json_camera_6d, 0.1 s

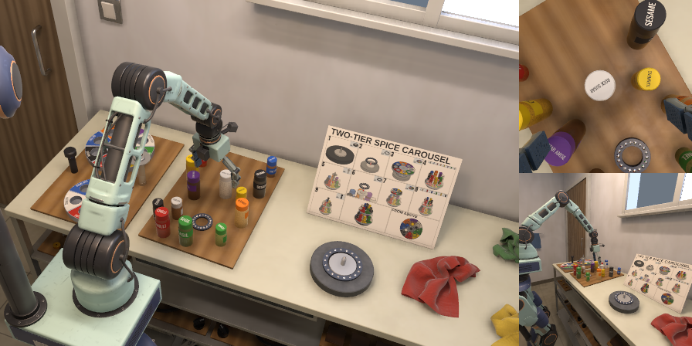R -135 6 1689, 4 61 79, 82 44 -38, 137. Base. Camera 1302, 6 -73 -68
{"arm": {"position": [-0.135, 0.006, 1.689], "rotation": [0.577, -0.658, 0.483, 0.816, 0.436, -0.381], "gripper": 0.137}, "base": [0.000, 0.000, 0.000]}

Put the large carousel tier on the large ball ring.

{"arm": {"position": [-0.186, -0.019, 1.713], "rotation": [0.543, -0.681, 0.492, 0.839, 0.414, -0.353], "gripper": 0.137}, "base": [0.000, 0.000, 0.000]}
